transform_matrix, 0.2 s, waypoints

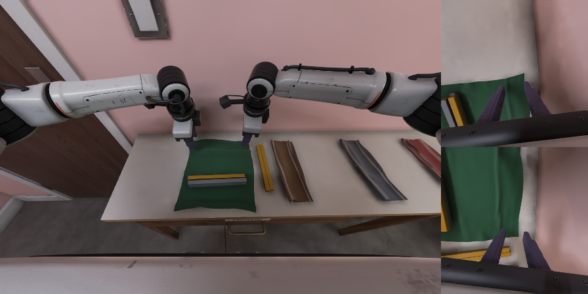R 520 -95 849, 21 0 -98, 97 -14 21, 41. L 504 104 848, 21 1 -98, 98 2 21, 46. Base. Head 0 52. Camera 145 0 1272, 61 0 -79, 0 -100 0
right matrix: 0.136 0.968 0.210 0.520 0.990 -0.139 -0.001 -0.095 0.028 0.208 -0.978 0.849; gripper: 0.041
left matrix: -0.021 0.977 0.211 0.504 1.000 0.020 0.007 0.104 0.002 0.211 -0.977 0.848; gripper: 0.046
base: 0.000 0.000 0.000
head: 0.000 0.909

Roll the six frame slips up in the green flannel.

right matrix: 0.265 0.947 0.184 0.512 0.964 -0.267 -0.010 -0.104 0.039 0.180 -0.983 0.853
left matrix: -0.020 0.982 0.185 0.490 1.000 0.020 0.007 0.095 0.003 0.186 -0.983 0.853
